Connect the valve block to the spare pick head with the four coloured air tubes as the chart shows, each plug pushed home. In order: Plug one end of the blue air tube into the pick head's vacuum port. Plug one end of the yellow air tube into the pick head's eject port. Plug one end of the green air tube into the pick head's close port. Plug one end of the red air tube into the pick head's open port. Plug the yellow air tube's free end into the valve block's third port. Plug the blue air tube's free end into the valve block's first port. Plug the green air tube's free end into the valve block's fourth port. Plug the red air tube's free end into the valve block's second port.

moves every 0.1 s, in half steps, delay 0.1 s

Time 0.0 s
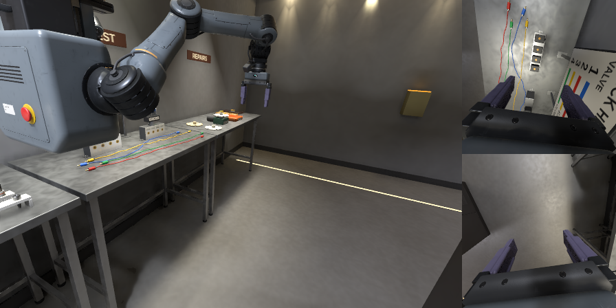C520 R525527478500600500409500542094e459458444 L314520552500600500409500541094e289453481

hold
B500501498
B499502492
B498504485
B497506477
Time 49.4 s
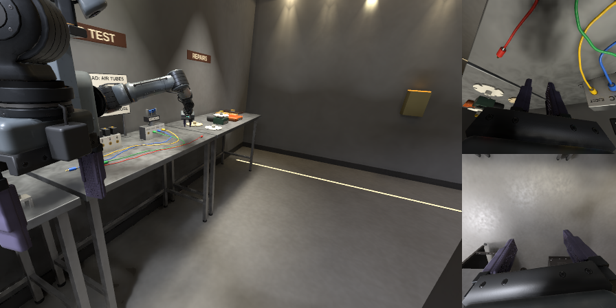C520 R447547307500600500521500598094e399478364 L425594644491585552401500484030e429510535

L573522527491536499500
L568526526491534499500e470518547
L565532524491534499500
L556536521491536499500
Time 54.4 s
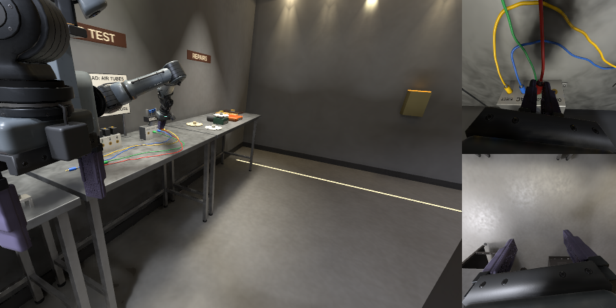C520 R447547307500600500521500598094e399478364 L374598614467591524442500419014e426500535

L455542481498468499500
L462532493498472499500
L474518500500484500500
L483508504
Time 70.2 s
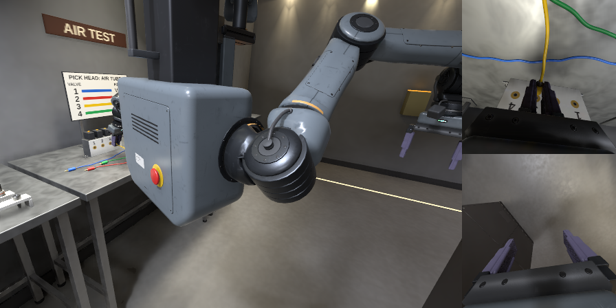C520 R639547385500600500432500573094e564478379 L333606543467593515459500409015e420515502

L491500504
L491500504
L491500504502500501500
L491498504
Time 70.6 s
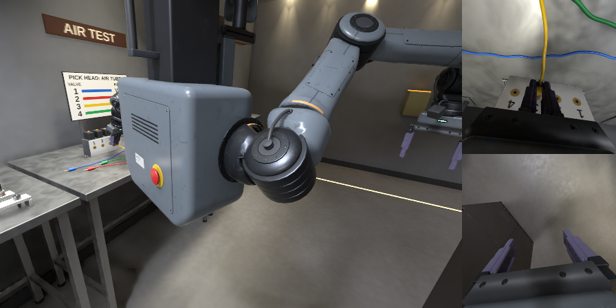C520 R639547385500600500432500573094e564478379 L331606544466593515459500409015e418516502

L489498503
hold
hold
hold
L487496501501500503500
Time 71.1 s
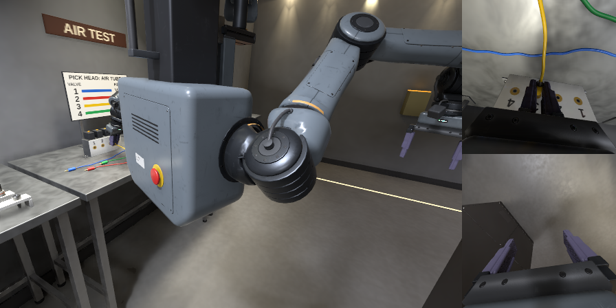C520 R639547385500600500432500573094e564478379 L330606544467593515459500409015e417516502

L481496504
L476494504501498506500
L473494505
L473494505
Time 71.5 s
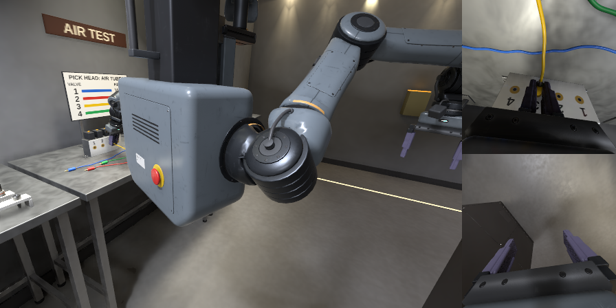C520 R639546385500600500432500573094e564478379 L328606545466593515459500409015e415516501

L477494502
hold
L480494502
L489496503500500504500
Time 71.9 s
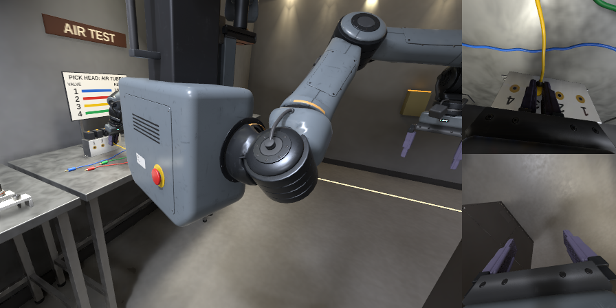C520 R639546385500600500432500573094e564478379 L328606545467593515459500409015e414517501

L497498501499500502500
L500500500
L503500499
L503500499500500500500
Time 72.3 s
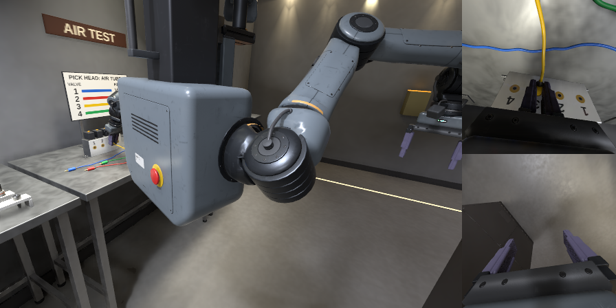C520 R639547385500600500432500573094e564478379 L328606545466593515459500409015e415517501

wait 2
L503500499500500500515
hold
L503500499
hold
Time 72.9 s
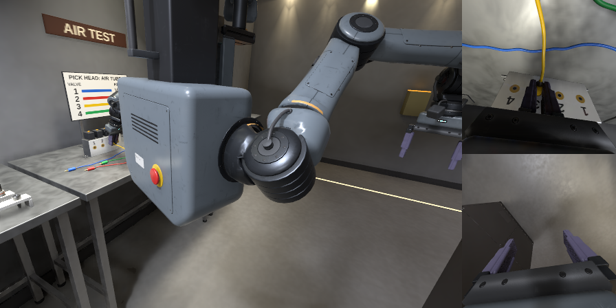C520 R639547385500600500432500573094e564478379 L328606545467593515459500409021e415517501

hold
hold
L501496498
L504488498
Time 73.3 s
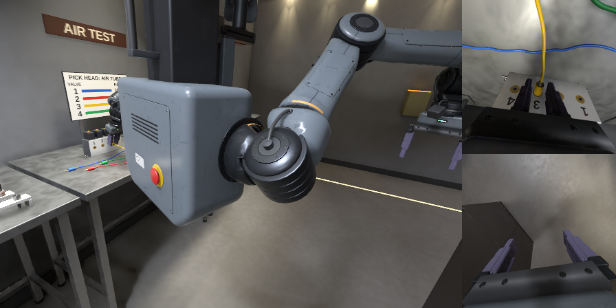C520 R639547385500600500432500573094e564478379 L328605545467593515459500409030e415517501

L506476490500496500500e511476497
L508464476500488500500e518468497
L506460461500478500500
L501462446500470500500
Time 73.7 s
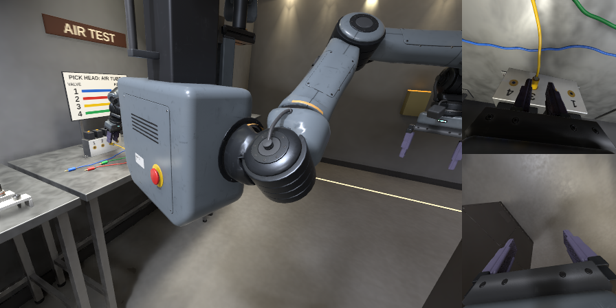C520 R639547385500600500432500573094e564478379 L330598540465593512468500405030e419511501

L496470434500464500500
L491478428498462499500
L487484426498462499500
L487488426500464500500
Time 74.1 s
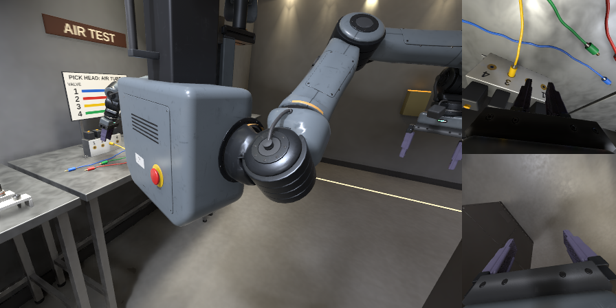C520 R639547385500600500432500573094e564478379 L328593526464593503492500400030e422507500

L487494426500464500500
L486500425498464499500
L483502426498462499500
L485506427500462500500e481492493
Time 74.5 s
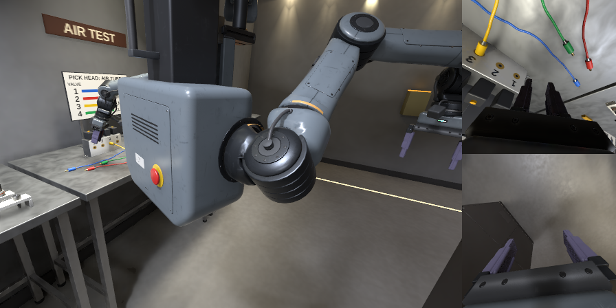C520 R639547385500600500432500573094e564478379 L325592510465593493520500402030e421505500

L484508428500464500500e478496493
L484512428500464500500e474500493
L482518427500464500500e469502493
L483522430498464499500
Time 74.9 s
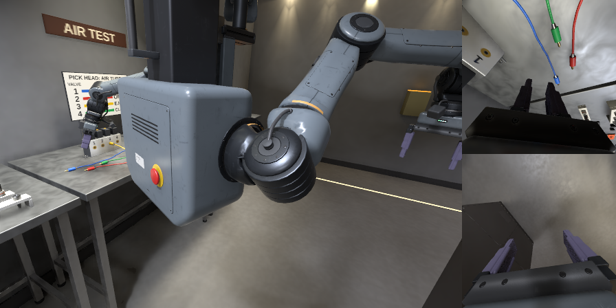C520 R639547385500600500432500573094e564478379 L321594493468593484547501412030e416504498

L483526433498462499500
L484532438500462500500
L487538449500464500500
L491538466499464502500
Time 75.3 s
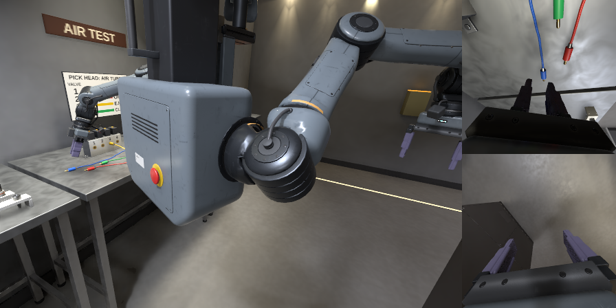C520 R639547385500600500432500573094e564478379 L317602478476593474573500431030e405507495

L496532481499468502500
L498522492500476500500
L499512497500486500500
hold
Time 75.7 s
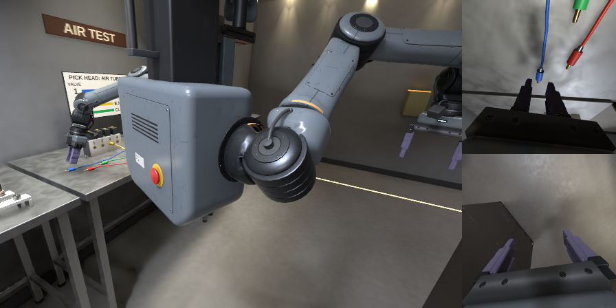C520 R639547385500600500432500573094e564478379 L317607475481593470584500446030e401509494

L502502501
hold
hold
L500510500
